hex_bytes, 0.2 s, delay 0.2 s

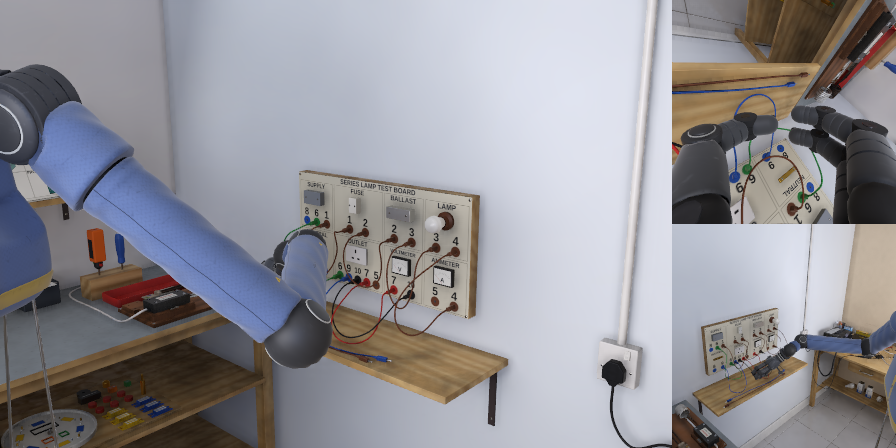R -174 633 1813, -21 61 76, -75 -61 28, 13, tips 0 -19 159, 15 18 160, -15 17 160. Base. Camera 1577, 0 24 97, 100 1 0

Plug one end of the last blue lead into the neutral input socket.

7D58EC94E8038F267DE95800800800800800800800800800800800800
